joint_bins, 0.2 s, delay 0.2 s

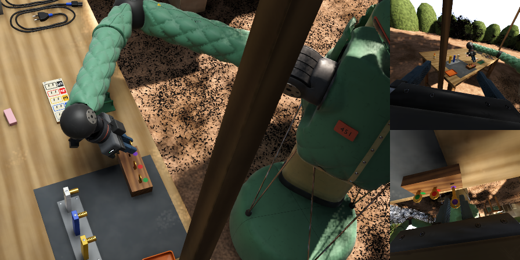R joints -19 87 27 110 128 -114 -109, 487 -569 82, -47 45 -76, -67 -74 -2, 22. L joints 56 39 -27 115 -67 55 -28, 705 84 309, 10 -99 -7, -99 -9 -6, 110. Torso joints 451. Camera 1208 -213 1288, -58 -15 -80, -43 89 14

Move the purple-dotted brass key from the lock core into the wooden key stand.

128 128 127 128 127 129 127 29 128 128 128 128 128 128 128 255 128
